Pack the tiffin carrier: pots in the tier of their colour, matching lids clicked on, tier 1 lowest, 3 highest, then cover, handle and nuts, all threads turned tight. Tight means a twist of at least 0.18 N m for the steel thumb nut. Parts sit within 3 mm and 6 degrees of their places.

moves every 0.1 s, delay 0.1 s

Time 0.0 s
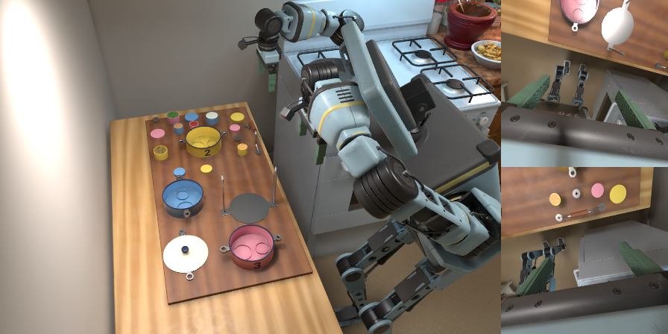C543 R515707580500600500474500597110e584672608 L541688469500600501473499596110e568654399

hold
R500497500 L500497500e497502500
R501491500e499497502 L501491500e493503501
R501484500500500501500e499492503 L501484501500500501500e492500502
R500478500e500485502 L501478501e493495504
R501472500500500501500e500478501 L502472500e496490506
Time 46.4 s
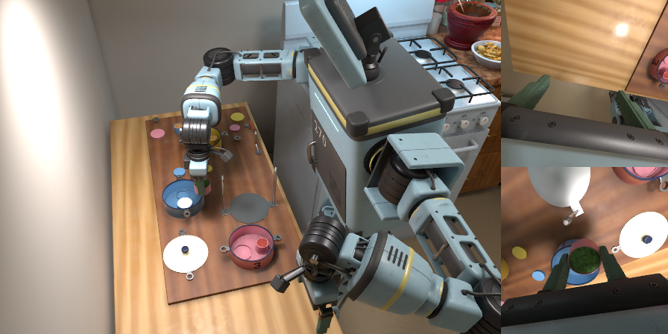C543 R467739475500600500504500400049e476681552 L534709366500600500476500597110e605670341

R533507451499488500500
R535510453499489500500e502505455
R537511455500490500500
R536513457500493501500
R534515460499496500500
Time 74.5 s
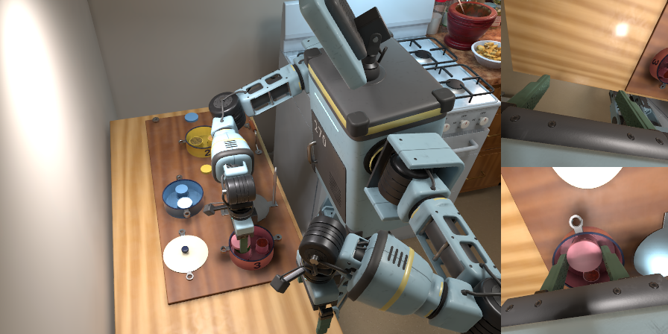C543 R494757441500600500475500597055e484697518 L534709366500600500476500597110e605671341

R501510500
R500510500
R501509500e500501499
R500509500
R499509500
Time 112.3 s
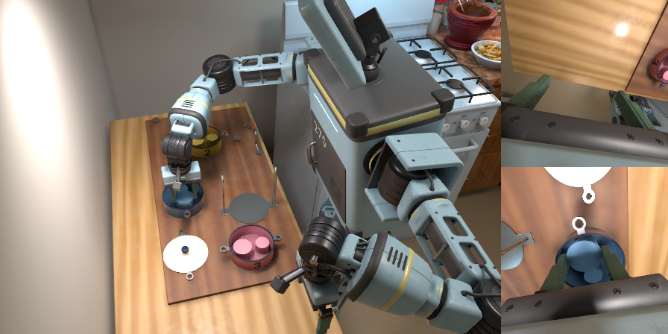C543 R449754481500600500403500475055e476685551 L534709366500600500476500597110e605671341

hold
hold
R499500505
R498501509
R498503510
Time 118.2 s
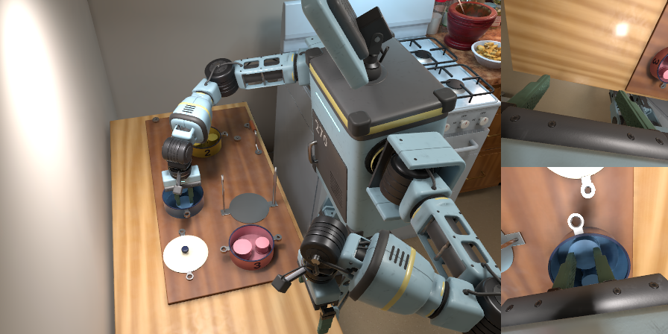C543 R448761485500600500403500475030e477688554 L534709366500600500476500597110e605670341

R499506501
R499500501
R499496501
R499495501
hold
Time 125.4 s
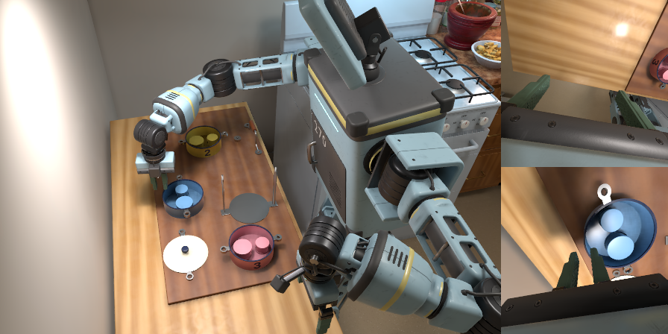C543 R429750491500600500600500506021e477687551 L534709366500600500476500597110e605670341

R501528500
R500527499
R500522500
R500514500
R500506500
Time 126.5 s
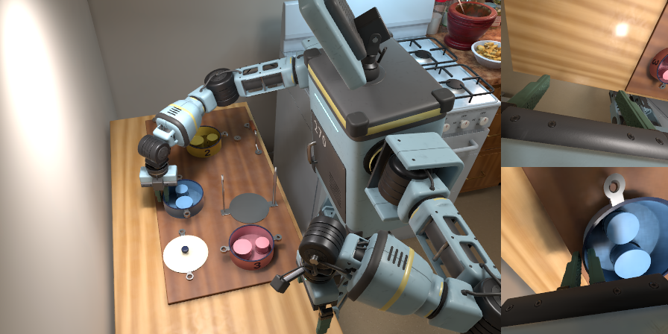C543 R430764491500600500600500506002e478694549 L534709366500600500476500597110e605671341

hold
hold
R510495506
R521490512500497500500e501493529
R533482519500491500500e503488540
R542476522500484499500e507487544
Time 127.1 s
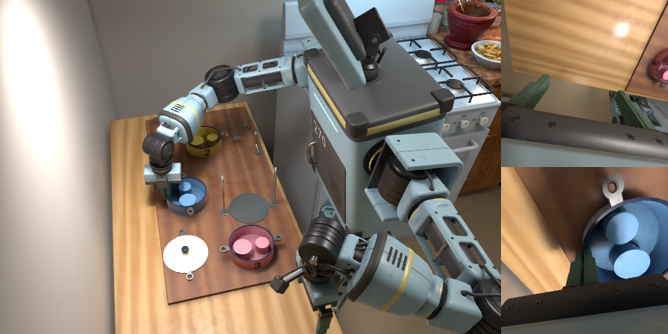C543 R436761494499600500600501510002e479692560 L534709366500600500476500597110e605671341

R546473521500476499500e509487542
R547474516500470498500e509486534
R547473509501467498500e507486525
R546471503501466499500e504486517
R546472496501466499500e501487508
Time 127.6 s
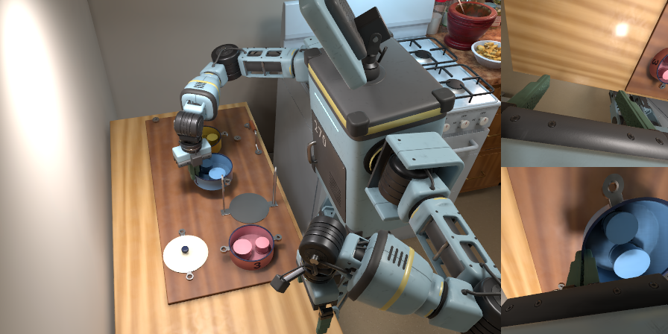C543 R460747503499600500582501557002e483684577 L534709366500600500476500597110e605670341

R544471489500467499500e497487498
R541470481500466499500e493486488
R538473476501466499500
R535472469501467500500
R533473465501469500500
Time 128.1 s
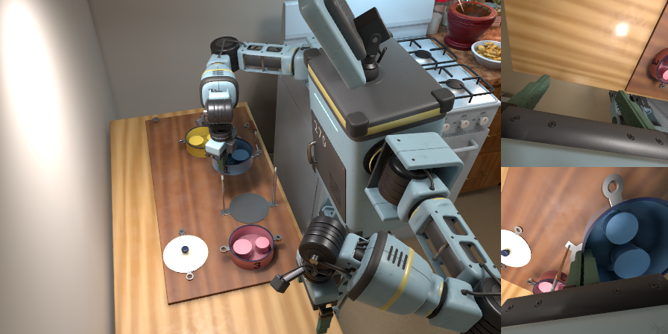C543 R482732494499600500532500595002e479677569 L534709366500600500476500597110e605671341

R531474463501475499500
R529476463500483499500
R523480470500491500500
R516486479500496500500
R508493490
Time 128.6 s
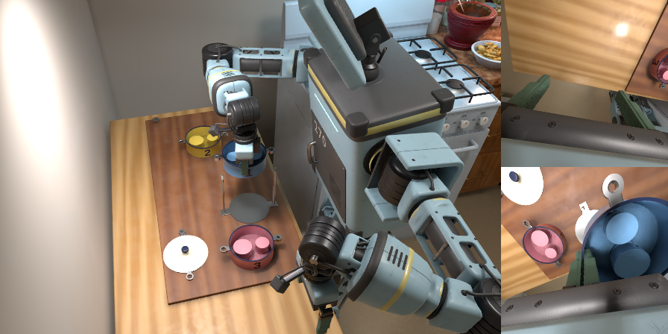C543 R498719475500600500498500600002e475672549 L534709366500600500476500597110e605671341

R502498497
hold
hold
R501506494501500500500e500500493
R502514488e500504487
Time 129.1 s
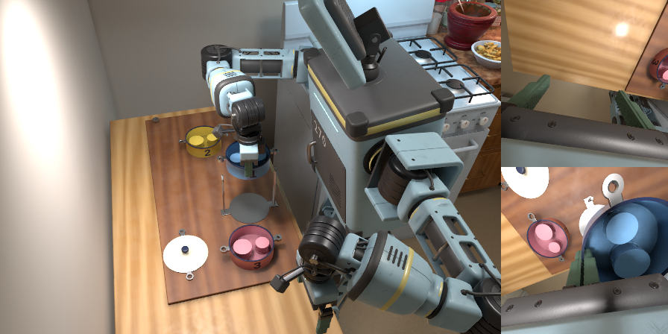C543 R499719474500600499498501600002e475672547 L534709366500600500476500597110e605671341

R502519489e500509488
R501520493501501499500e500511493
R501515497e500508497
R500510500
R500508500
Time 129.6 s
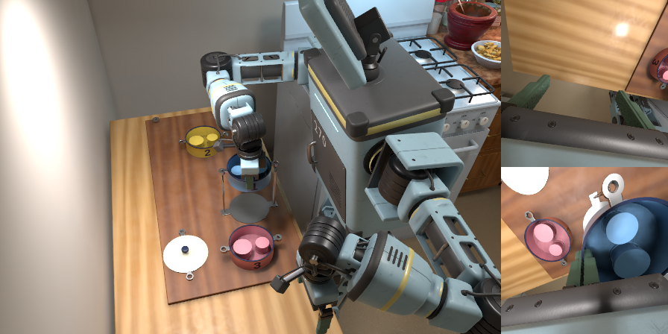C543 R500728470501600500498500600002e475676543 L534709366500600500476500597110e605670341

R501509500
R500512500
R500516501
R500522501
R500527500
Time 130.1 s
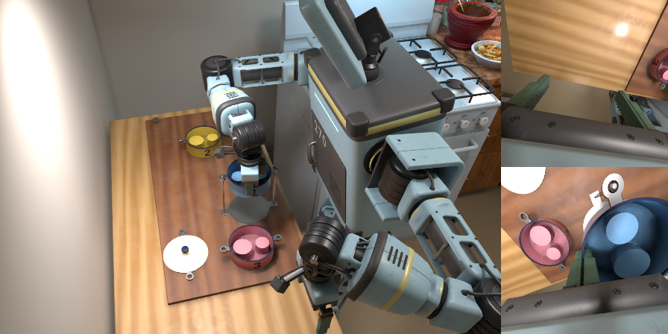C543 R500736470500600500498500600002e476681543 L534709366500600500476500597110e605670341

R500529500
R500529500
R500529500500500500500
R500529500e503513500
R501527501e502511499
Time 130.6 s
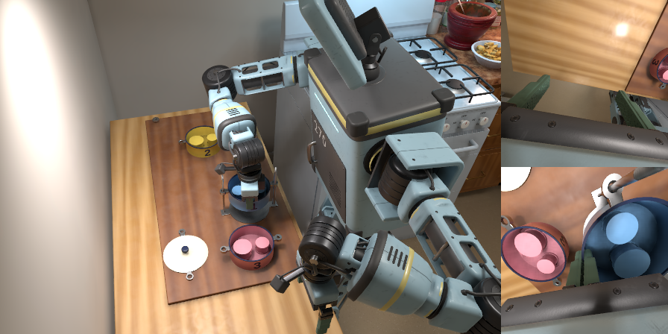C543 R500754470501600500498500600002e477691543 L534709366500600500476500597110e605670341

R501523500
R500517500
R500510500
R500505500
R500501500
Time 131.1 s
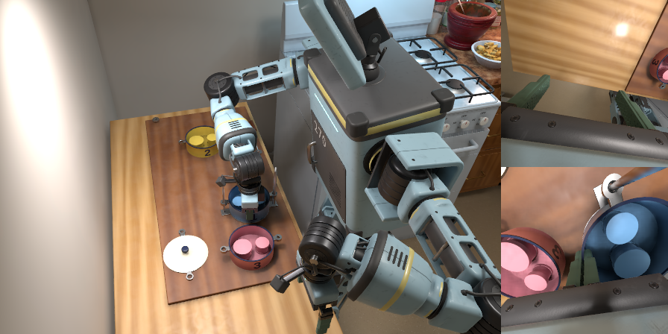C543 R500763470500600500498500600002e478695543 L534709366500600500476500597110e605671341

hold
hold
R500500500500500500513
hold
hold
hold
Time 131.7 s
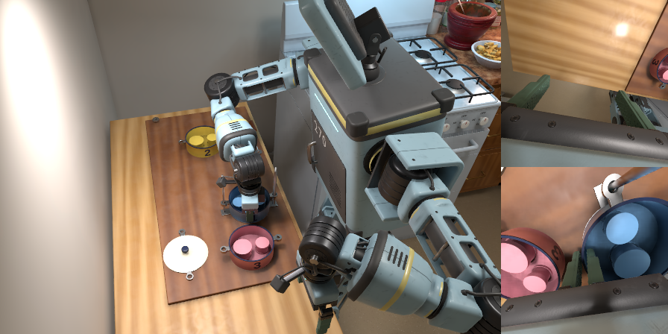C543 R500763470500600500498500600015e479695543 L534709366500600500476500597110e605671341

R500494500
R500483500
R497469504
R494457511
R487456523500499500506
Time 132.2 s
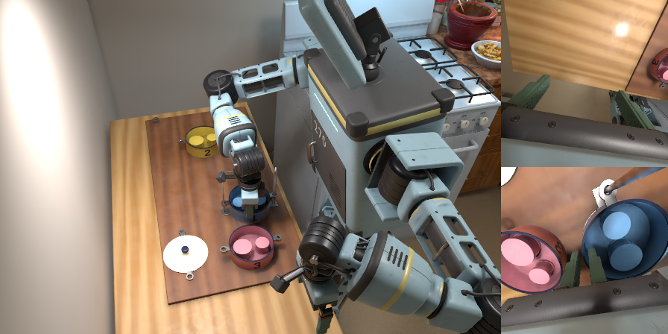C543 R498750472500600500498500600015e477689546 L534709366500600500476500597110e605671341

R479466537500497500500e500474542
R473475546500496500500e505478551
R471481549500495500500e510484554
R470484549500494500500e514487552
R468485548501493500500e518488548
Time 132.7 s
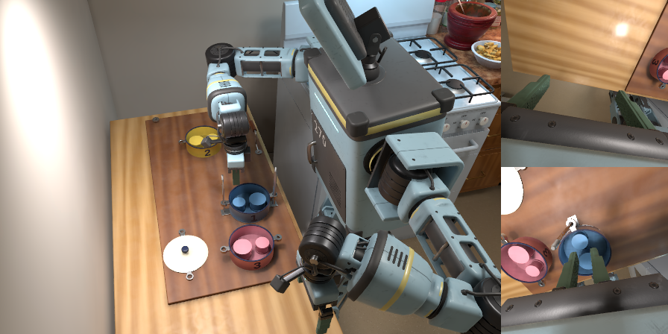C543 R484736496500600499490501600021e480678573 L534709366500600500476500597110e605671341

R464485545501493500500e519489541
R460484541500493500500e517490534
R456485536500494500500e513492524
R451484532500494501500e508492514
R448484526501494501500
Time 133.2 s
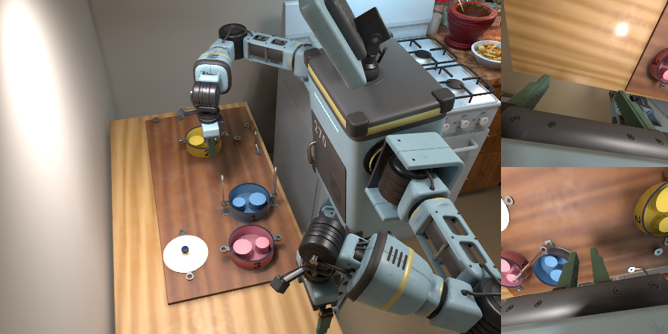C543 R461727517500600499478501597021e488672590 L534709366500600500476500597110e605670341

R447487519501495501500
R452488513
R465492507
R479495503
hold
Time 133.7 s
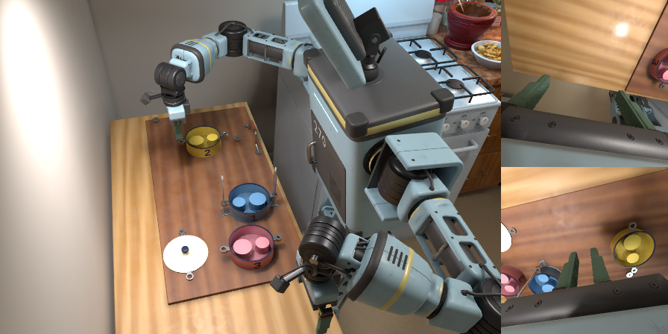C543 R440722524501600500473500596021e485671586 L534709366500600500476500597110e605671341

R498499500
R500500500
hold
B498500495
B491500481
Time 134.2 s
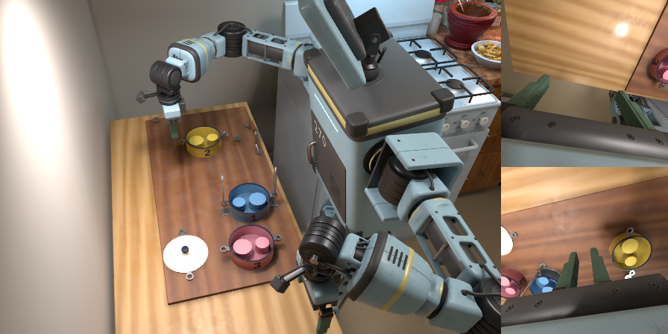C543 R440722525500600500475500597021e486671586 L533709367500600500477500597110e604671341

B484500463
B479500451
B478500450
B481500459
B489500476
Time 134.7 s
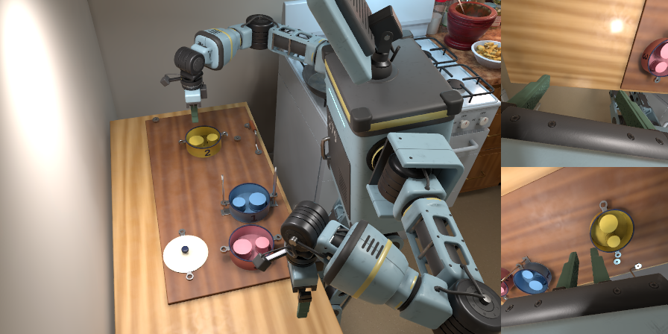C543 R458721548500600500490500599021e513671601 L526709377500600500493500600110e591671340

hold
hold
hold
hold
hold
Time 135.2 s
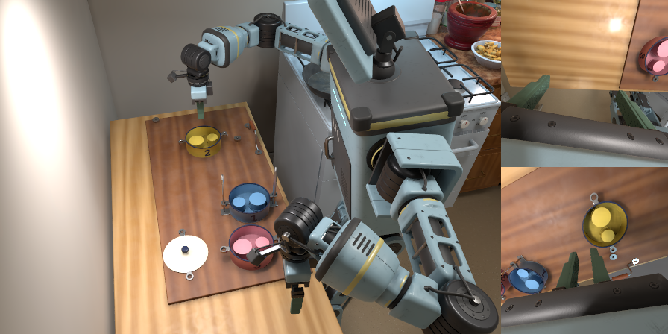C543 R459722549500600500491500600021e515671602 L524709378500600500494500600110e590671340

hold
hold
hold
R500509500
R500519499
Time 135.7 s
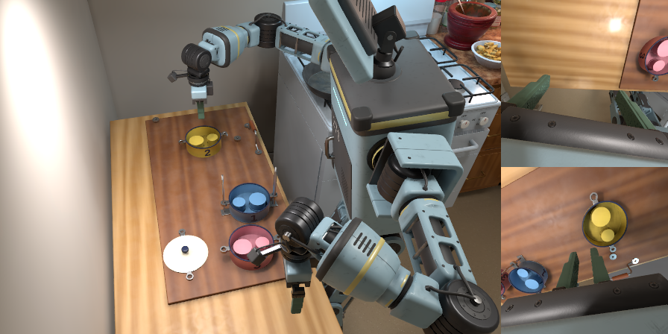C543 R459723549500600500491500600021e515671602 L524709378500600500494500600110e590671340

R500531499
R499540499
R499544499500499500500
R499542498
R500533498e499511497
